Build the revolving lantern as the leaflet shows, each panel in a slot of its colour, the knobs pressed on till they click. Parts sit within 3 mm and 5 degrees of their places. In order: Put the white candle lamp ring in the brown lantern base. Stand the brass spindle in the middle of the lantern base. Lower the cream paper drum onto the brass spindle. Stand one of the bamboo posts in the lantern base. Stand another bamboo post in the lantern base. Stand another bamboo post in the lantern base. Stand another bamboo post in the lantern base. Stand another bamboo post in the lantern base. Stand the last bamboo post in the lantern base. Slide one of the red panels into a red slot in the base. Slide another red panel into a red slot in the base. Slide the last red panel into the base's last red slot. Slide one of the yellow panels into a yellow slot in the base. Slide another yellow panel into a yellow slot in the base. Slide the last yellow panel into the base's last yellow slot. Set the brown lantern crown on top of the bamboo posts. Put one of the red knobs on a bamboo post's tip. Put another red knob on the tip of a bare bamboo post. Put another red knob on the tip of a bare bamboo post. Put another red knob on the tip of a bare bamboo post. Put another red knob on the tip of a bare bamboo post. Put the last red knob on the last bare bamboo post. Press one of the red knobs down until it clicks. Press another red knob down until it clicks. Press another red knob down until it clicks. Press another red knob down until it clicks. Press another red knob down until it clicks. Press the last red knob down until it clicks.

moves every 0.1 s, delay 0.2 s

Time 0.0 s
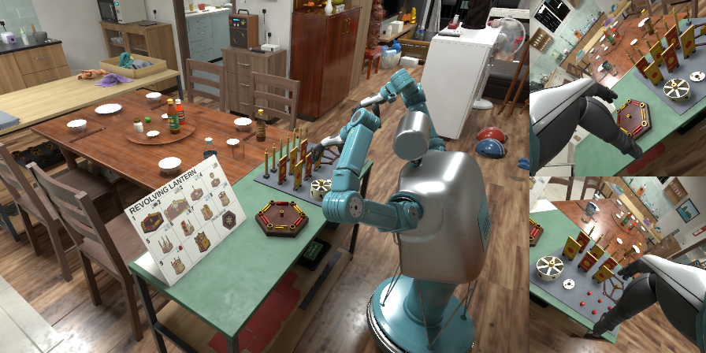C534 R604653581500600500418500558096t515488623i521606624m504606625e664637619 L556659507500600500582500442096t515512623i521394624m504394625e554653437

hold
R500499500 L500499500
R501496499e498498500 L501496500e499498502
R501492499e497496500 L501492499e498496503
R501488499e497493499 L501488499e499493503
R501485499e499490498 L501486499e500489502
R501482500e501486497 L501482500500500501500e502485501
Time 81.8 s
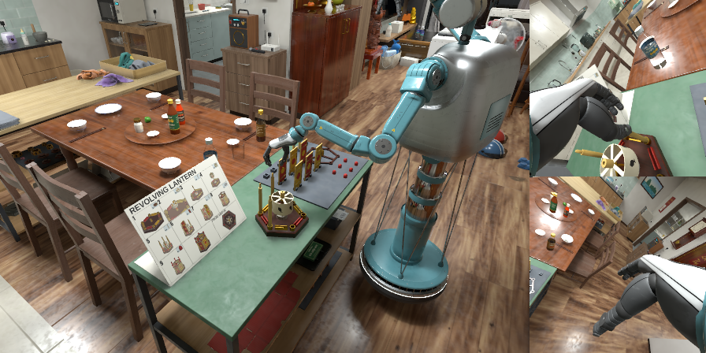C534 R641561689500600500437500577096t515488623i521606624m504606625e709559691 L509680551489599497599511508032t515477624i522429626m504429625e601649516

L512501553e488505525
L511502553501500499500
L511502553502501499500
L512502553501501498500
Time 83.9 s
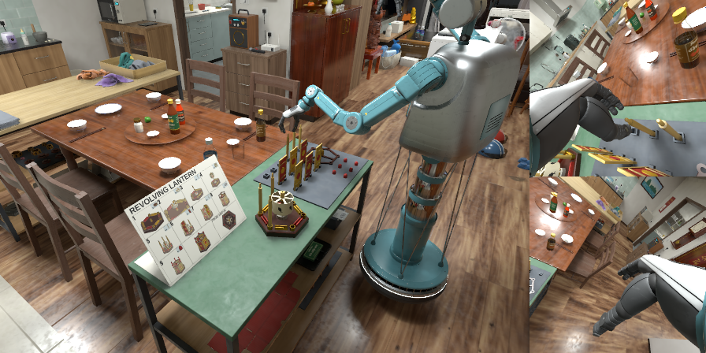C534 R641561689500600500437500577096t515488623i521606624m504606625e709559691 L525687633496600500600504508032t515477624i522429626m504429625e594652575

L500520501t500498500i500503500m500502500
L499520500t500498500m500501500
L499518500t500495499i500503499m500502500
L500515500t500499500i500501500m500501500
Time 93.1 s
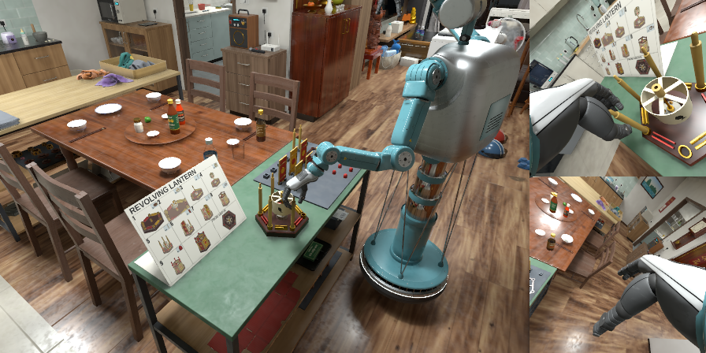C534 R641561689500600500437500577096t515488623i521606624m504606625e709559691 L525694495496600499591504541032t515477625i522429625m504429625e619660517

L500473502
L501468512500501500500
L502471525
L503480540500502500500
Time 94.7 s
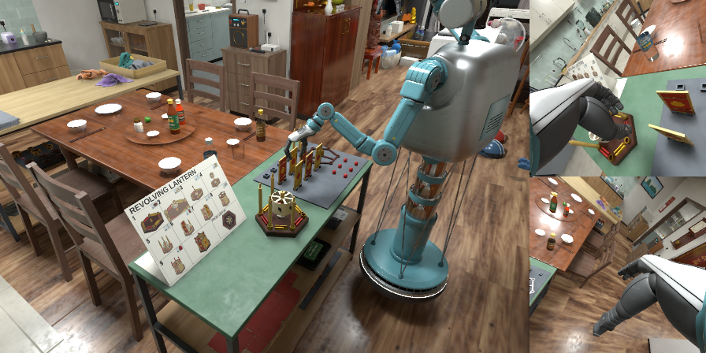C534 R641561689500600500437500577096t515488623i521606624m504606625e709559691 L529680564496600499596504527032t515477625i522429625m504429625e613666542

L505501555500504500500
L505501555500504500500
L505502555501504499500
L505501555501504500500
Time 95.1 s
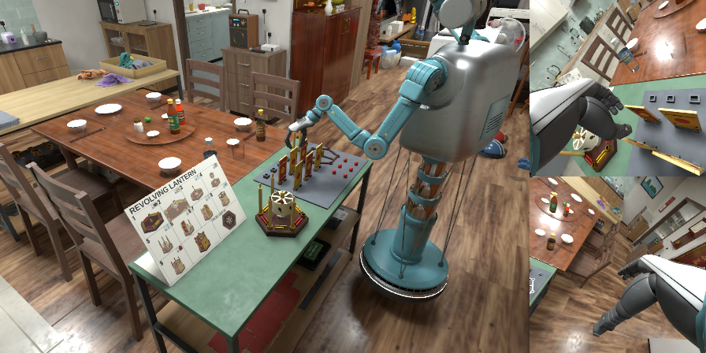C534 R641561689500600500437500577096t515488623i521606624m504606625e709559691 L531681591496600499598504520032t515477625i522429625m504429625e610666555

L505501556501504500500e490491528
L505501556500503500500e487488524
L505502555500503500500e485486524
L505503555501504500500e487486526
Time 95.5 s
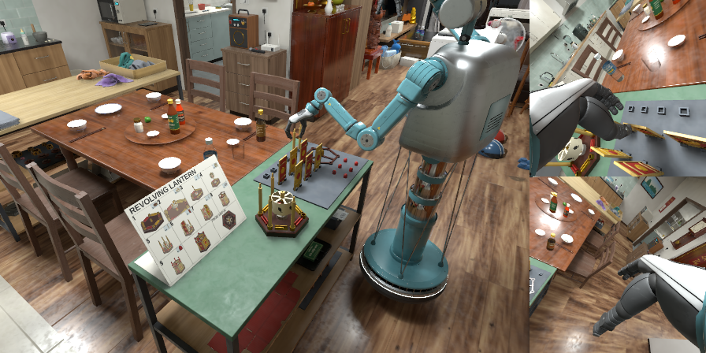C534 R641561689500600500437500577096t515488623i521606624m504606625e709559691 L532681612496600499599504516032t515477625i522429625m504429625e606662567

L505503555501504500500e487484527
L505505554501504500500e485480526
L504508550501504500500e487479525
L502511537e491484519
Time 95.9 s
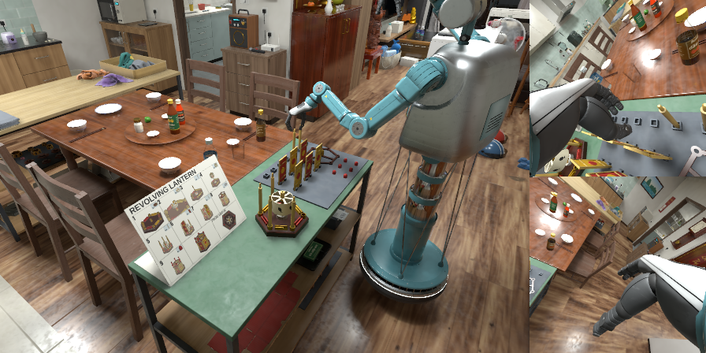C534 R641561689500600500437500577096t515488623i521606624m504606625e709559691 L534683638496600499599504510032t515477625i522429625m504429625e599655579

L502511523501502500500e493490511
L501508510e496495503
Le499499500
hold
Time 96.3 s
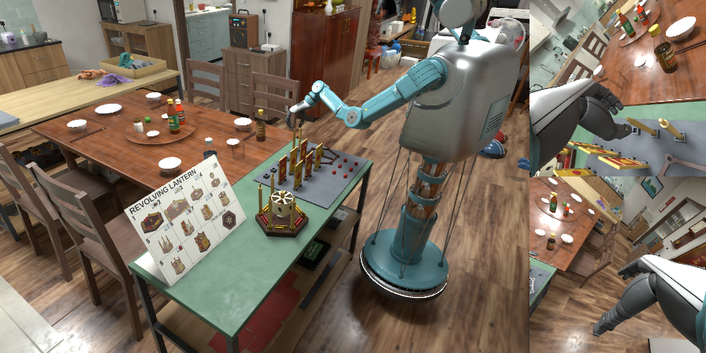C534 R641561689500600500437500577096t515488623i521606624m504606625e709559691 L534687646496600499600504508032t515477625i522429625m504429625e596649584

hold
hold
L500508500t500498500
L500516500t500494499i499502500m500502500
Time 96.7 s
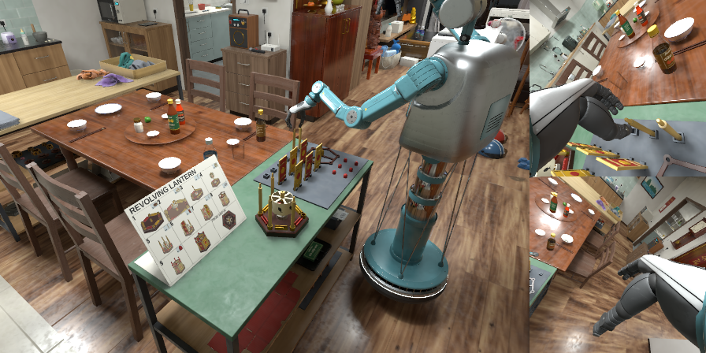C534 R641561689500600500437500577096t515488623i521606624m504606625e709559691 L535687647496600500600504508032t515477625i522429625m504429625e596650584

L500520500t500498500
L500520499t500497500i500501500
L500518499t500494498i500503499m500502499
L499515500500500500500t500499500i501500500m500501500
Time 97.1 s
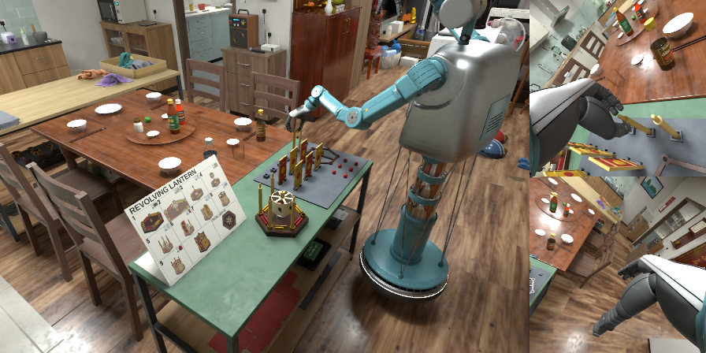C534 R641561689500600500437500577096t515488623i521606624m504606625e709559691 L535695646496600500600504508027t515473624i521431625m505431625e597651584

Lt500502500i500501500m500501500
L500502500
hold
hold
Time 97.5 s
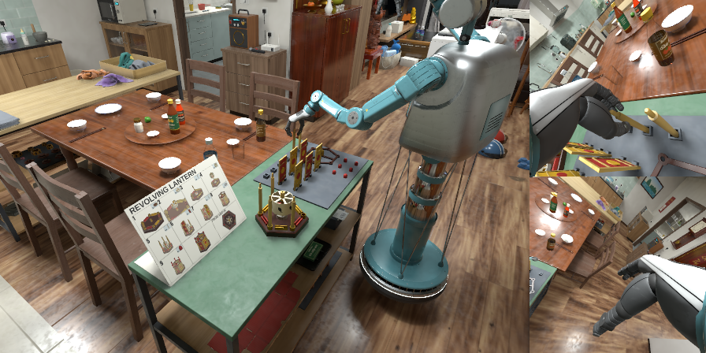C534 R641561689500600500437500577096t515488623i521606624m504606625e709559691 L534699646496600500600504508025t515473624i521432625m505432625e598651585

Lt500495500i500503500m499503500
Lt499497501i501503501m499503501
Lt499496501m499503501
Lt500495500i501503500m500503500
Lt501493499i500503500m500504500
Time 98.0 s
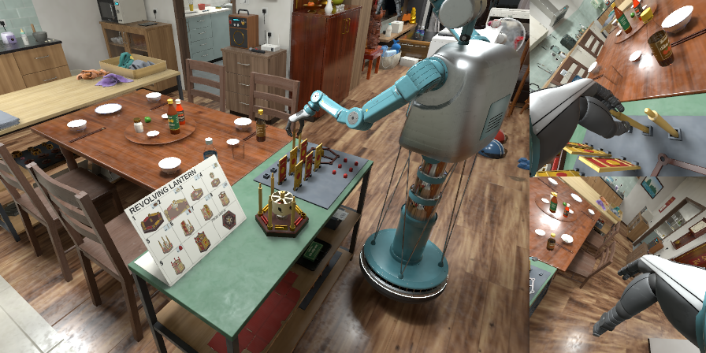C534 R641561689500600500437500577096t515488623i521606624m504606625e709559691 L534699646496600500600504508020t515470625i522435626m504435626e598651584

Lt501493499i500503500m500504500
Lt501494499i500503500m500504500
Lt501495499i500503500m500505499
Lt501494499m501505499
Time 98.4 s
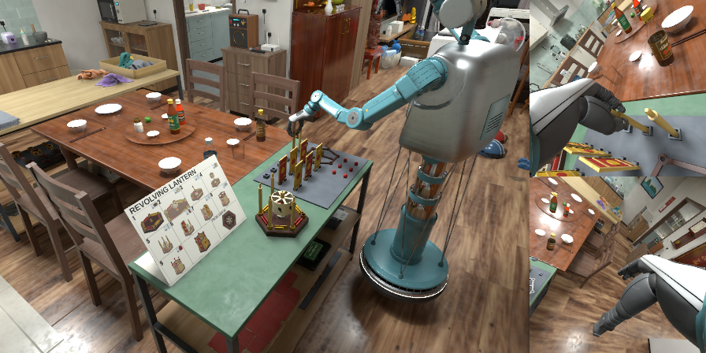C534 R641561689500600500437500577096t515488623i521606624m504606625e709559691 L534699646496600500600504508008t516462624i522438626m504440626e598651584

Lt500494499i499503500m501505498
Lt499494499m501506498
Lt499492498i498503500m500506497
L500499500t499490497i499505499
L500490500
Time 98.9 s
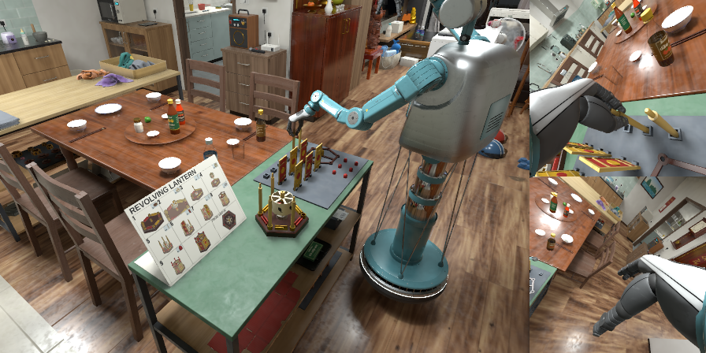C534 R641561689500600500437500577096t515488623i521606624m504606625e709559691 L534699646496600500600504508005t516461625i521438627m504443625e598651584

L500478500
L500465499
L499456497
L499450493
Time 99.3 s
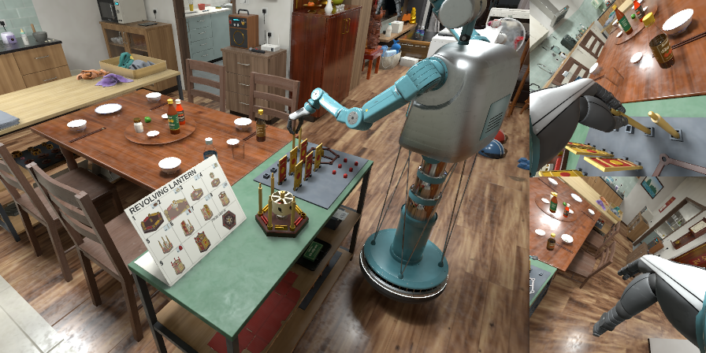C534 R641561689500600500437500577096t515488623i521606624m504606625e709559691 L534692646496600500600504508004t516460625i521438627m504444625e597650584

L499448487
L498449479e485492491
L497453471e483493485
L496462462
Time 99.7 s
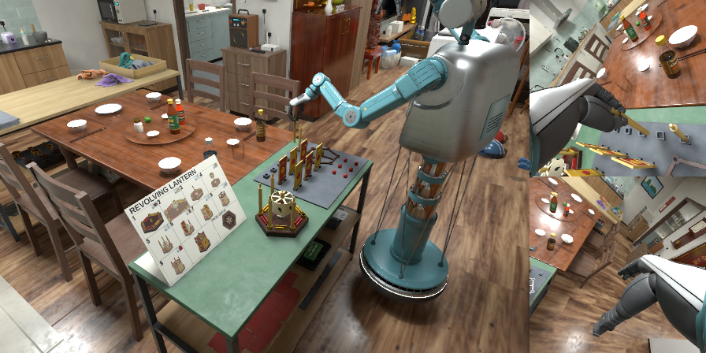C534 R641561689500600500437500577096t515488623i521606624m504606625e709559691 L534671642496600500600504508004t516460625i521438627m504444625e592648582

L496471454
L495482448
L495491445
L495498443
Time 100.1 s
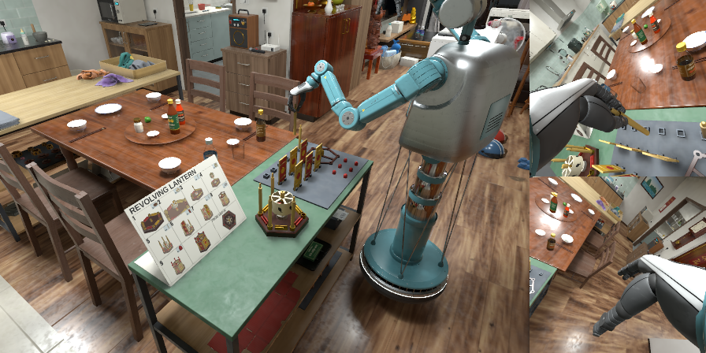C534 R641561689500600500437500577096t515488623i521606624m504606625e709559691 L533656625496600500600504508004t516460625i521438627m504444625e588648570

L495501443
L495502444
L495502444
L495503444
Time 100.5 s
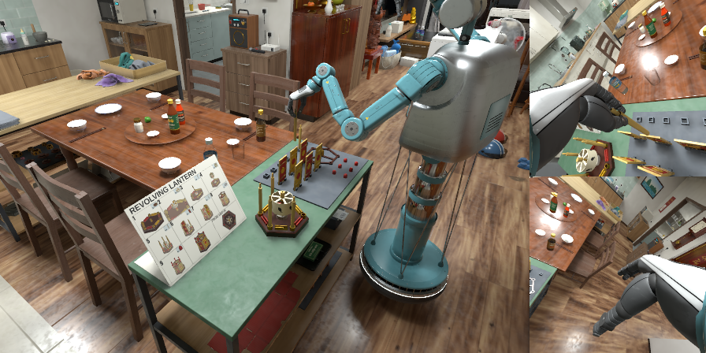C534 R641561689500600500437500577096t515488623i521606624m504606625e709559691 L532655601496600500600504508004t516460625i521438627m504444625e589652551

L495502444
L495502444
L495502444
L495504444
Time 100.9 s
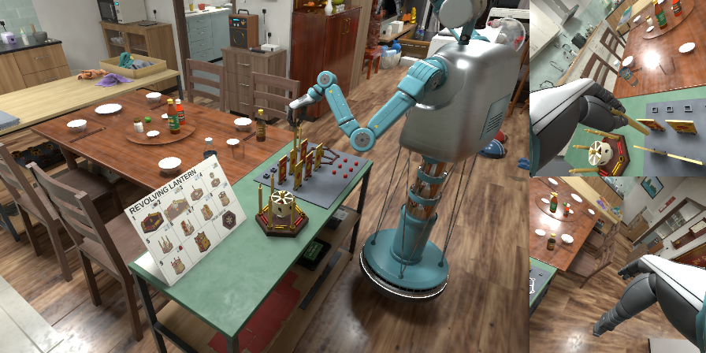C534 R641561689500600500437500577096t515488623i521606624m504606625e709559691 L530656574496600500600504508004t516460625i521438627m504444625e595654534

L495507445
L495513446
L496520449
L496531455
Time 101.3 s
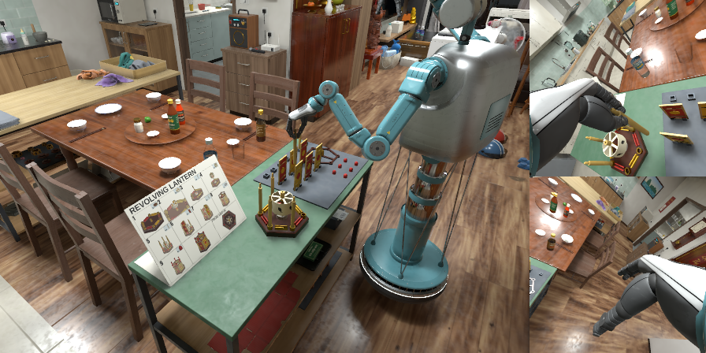C534 R641561689500600500437500577096t515488623i521606624m504606625e709559691 L528658554496600500600504508004t516460625i521438627m504444625e604655522

L497539462
L498546473
L499548483
L499540491
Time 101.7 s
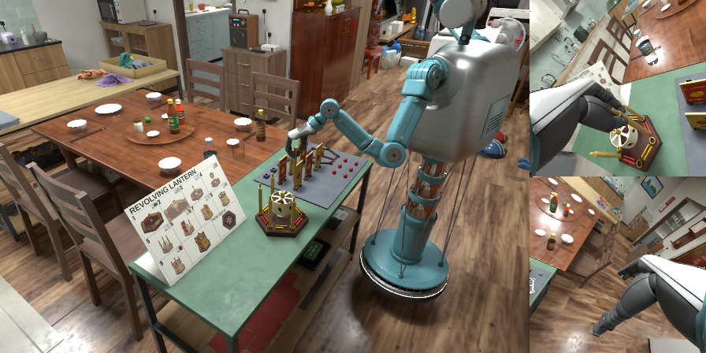C534 R641561689500600500437500577096t515488623i521606624m504606625e709559691 L527672535497600500600503508004t516460625i521438627m504444625e616659518

L500528497
L500515500
hold
hold
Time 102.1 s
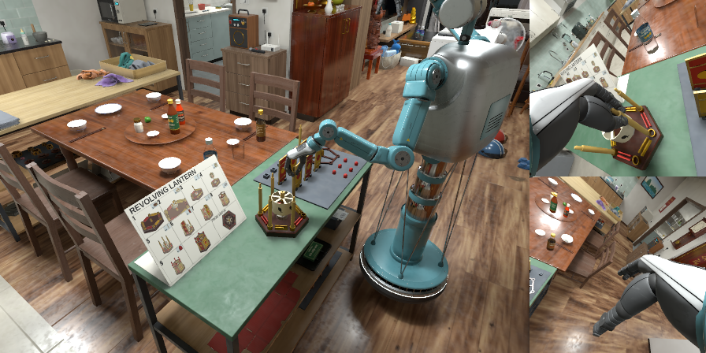C534 R641561689500600500437500577096t515488623i521606624m504606625e709559691 L527687532497600500600503508004t516460625i521438627m504444625e621661519

hold
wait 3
L501500499501500501500
L501501499503500502500
L502501499504500502500
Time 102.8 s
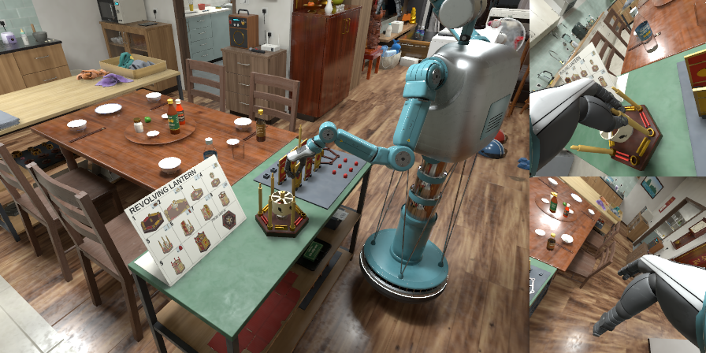C534 R641561689500600500437500577096t515488623i521606624m504606625e709559691 L527688532496600500600504508004t516460625i521438627m504444625e621661519

L502501499504500501500
L501502499502500501500
L500504500
L500504500
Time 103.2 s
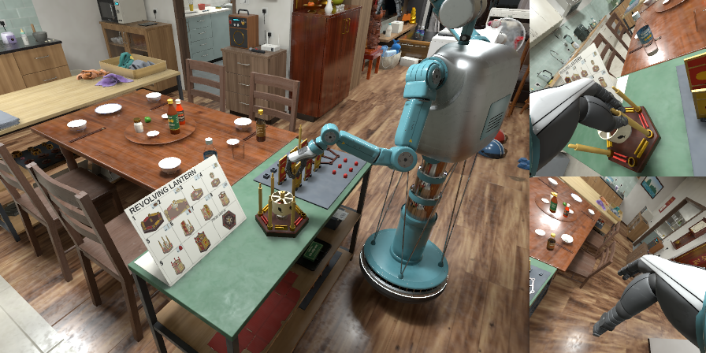C534 R641561689500600500437500577096t515488623i521606624m504606625e709559691 L528688532494600505600506508004t516460625i521438627m504444625e624662519

L500505500
L500506500
L500507500
L500509500
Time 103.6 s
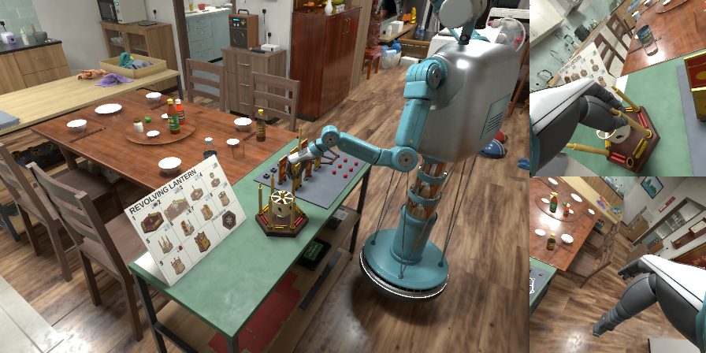C534 R641561689500600500437500577096t515488623i521606624m504606625e709559691 L528690532493600505599506508004t516460625i521438627m504444625e624662520

L500511500
L500507500
L500502500
hold
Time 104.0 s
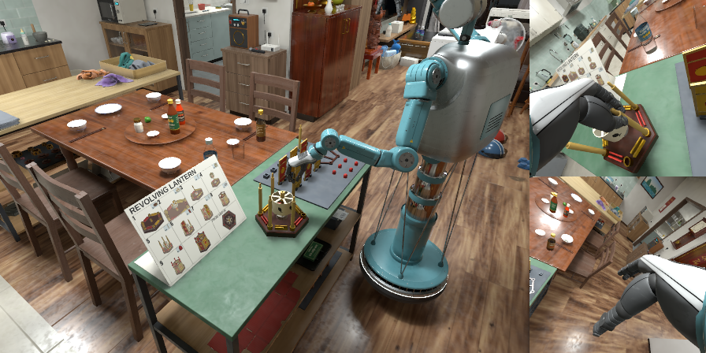C534 R641561689500600500437500577096t515488623i521606624m504606625e709559691 L528694532493600505599506508004t516460625i521438627m504444625e625663520

hold
Lt499499499i500503499m500502499
L500500500t500501500i500501500m500501500
Li500499500m500499500
Lt500501500i500498500m500498500
Lt500501500i500497500m500497500
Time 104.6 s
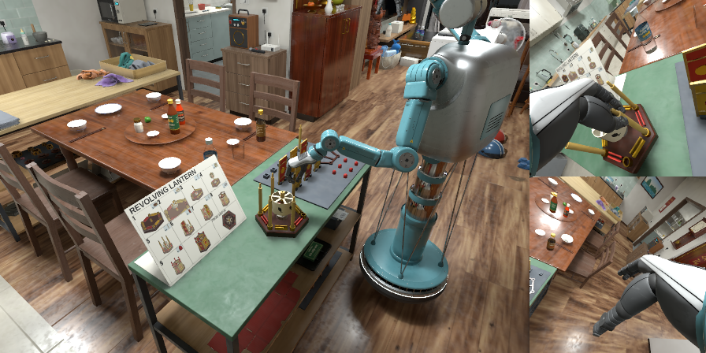C534 R641561689500600500437500577096t515488623i521606624m504606625e709559691 L528694532493600505599506508007t516463625i521438627m503443625e625663520

Lt500502500i500497500m500496500
Lt500509500i500494499m500491500
Lt500513500i500492499m500487501
Li500495499m500491501
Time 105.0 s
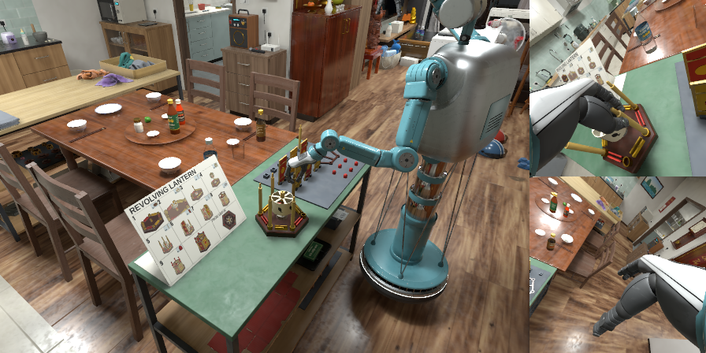C534 R641561689500600500437500577096t515488623i521606624m504606625e709559691 L528694532493600505599506508014t516466625i521434627m503438625e625663520

hold
Lm501500500
Li500501500
hold
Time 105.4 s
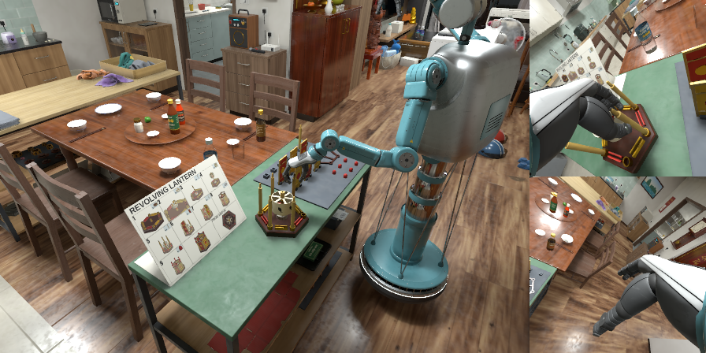C534 R641561689500600500437500577096t515488623i521606624m504606625e709559691 L528694532493600505599506508032t516476625i521429626m504429626e625663520

hold
hold
hold
L500498500
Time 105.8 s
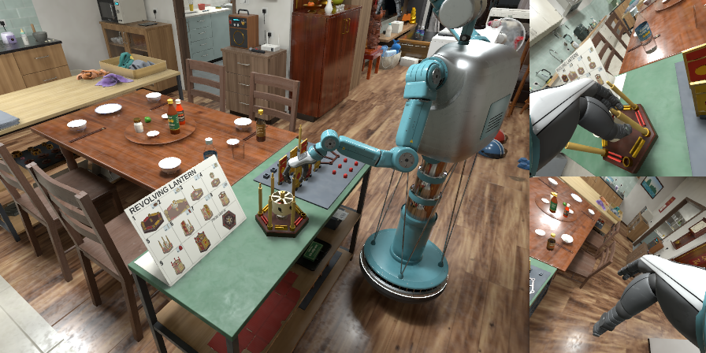C534 R641561689500600500437500577096t515488623i521606624m504606625e709559691 L528694532493600505599506508031t516476625i521430626m504430626e625663520

L500487500
L500475502e493495492
L502469512500501500500
L504471525500502499500
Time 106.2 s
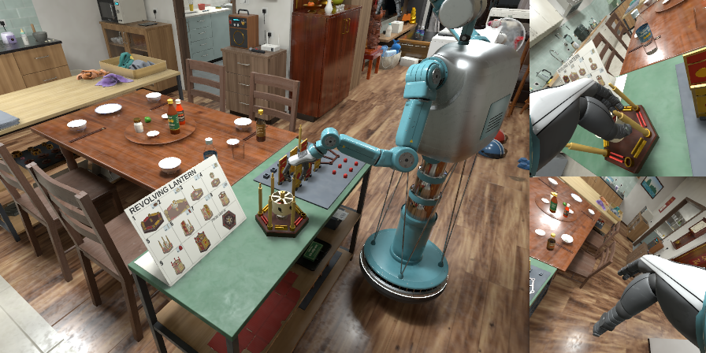C534 R641561689500600500437500577096t515488623i521606624m504606625e709559691 L528687533493600505599507508031t516476625i521430626m504430626e624662519

L506480540500503499500
L507491550499504499500
L508497555499504500500
L508499556499504500500
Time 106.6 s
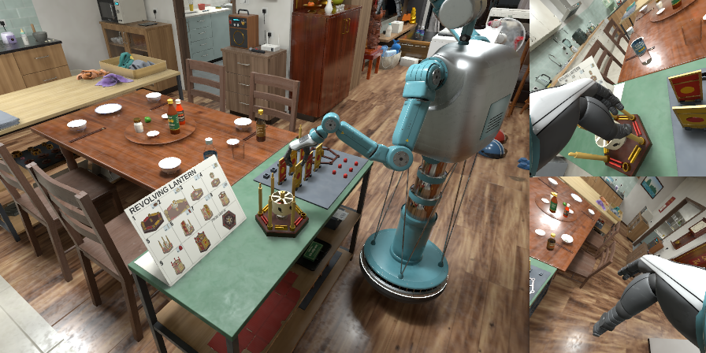C534 R641561689500600500437500577096t515488623i521606624m504606625e709559691 L530680547494600505600506504031t516476625i521430626m504430626e619662522

L509501556500505500500
L508502555500505500500
L508502555500505499500
L508501555500504499500
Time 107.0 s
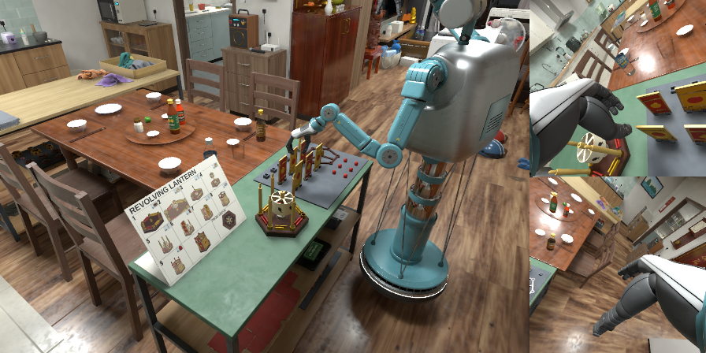C534 R641561689500600500437500577096t515488623i521606624m504606625e709559691 L533680571494600504600506498031t516476625i521430626m504430626e615665533

L508501556499504500500
L508502556499505500500
L509502555500505500500
L509501555500504500500
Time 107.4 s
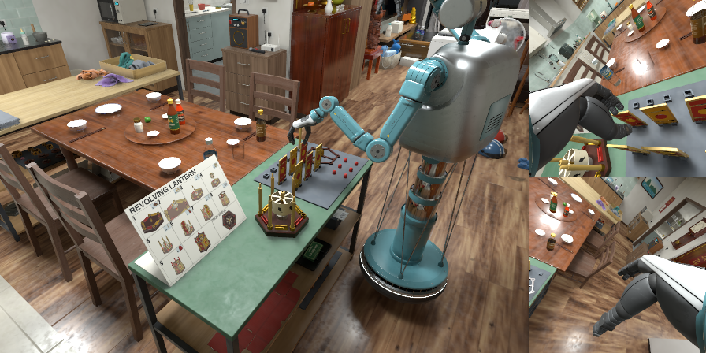C534 R641561689500600500437500577096t515488623i521606624m504606625e709559691 L536680595495600503599505491031t516476625i521430626m504430626e610666547

L508501555500504500500
L508501555500505500500
L509502555500505499500e493491535
L509502556499505499500e487487530
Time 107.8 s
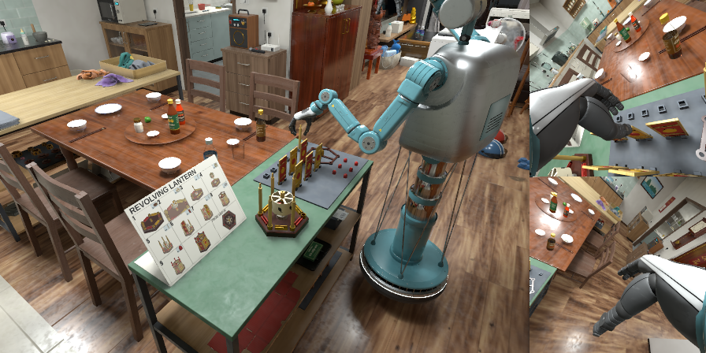C534 R641561689500600500437500577096t515488623i521606624m504606625e709559691 L539681619496600502599505485031t516476625i521430626m504430626e608664562

L508502555500504500500e487485530
L508503554500504500500e487483529
L508506554500505500500e487480529
L507508550500505500500e486478527
